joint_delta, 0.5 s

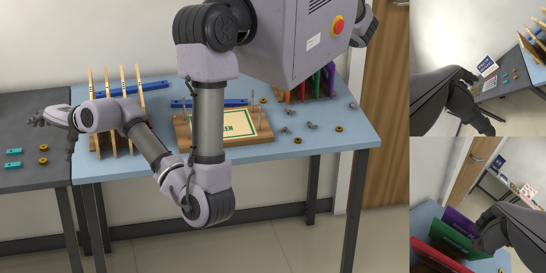R joints -1 39 82 8 -104 123, 311 -629 173, 0 0 -100, -64 -77 0, 17, tips 15 31 125, 22 63 126, 5 63 125, -11 40 66, -27 37 59. L joints -20 18 130 0 -50 0, 432 342 296, 41 23 -89, -91 21 -36, 96, tips 15 12 123, 26 -105 124, 5 -106 125, -16 -106 122, -40 -102 103. Torso joints 645. Base. Camera -735 1092 1264, 54 -60 -59, -76 -65 -3

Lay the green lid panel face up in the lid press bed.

R569450376437560462488t500506500i499492500m500495500r500500500l500500501 B500500500
